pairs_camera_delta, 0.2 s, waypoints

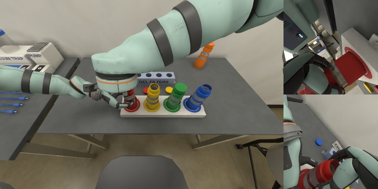R -57 -21 378, 1 58 81, 1 -81 58, 59, tips 13 4 104, 18 74 105, 4 75 105. L -53 13 418, 83 -21 51, -49 -70 51, 41, tips 13 -9 105, 17 -63 105, 3 -62 105. Base. Head 0 43. Camera 440, 0 -59 -81

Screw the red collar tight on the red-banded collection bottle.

R: position x=+0 y=+1 z=+0 rotation rx=-0.5 ry=-16.7 rz=-22.1 grip=-1 thumb thumb_x=+0 thumb_y=+0 thumb_z=+0 index index_x=+0 index_y=+1 index_z=+0 middle middle_x=+0 middle_y=+0 middle_z=+0 | L: position x=+0 y=+0 z=+0 rotation rx=+0.0 ry=+0.0 rz=+0.0 grip=-15 thumb thumb_x=+2 thumb_y=-34 thumb_z=-8 index index_x=+0 index_y=+20 index_z=-5 middle middle_x=+0 middle_y=+13 middle_z=-4 | base forward=+0 left=+0 turn_left=+0.0
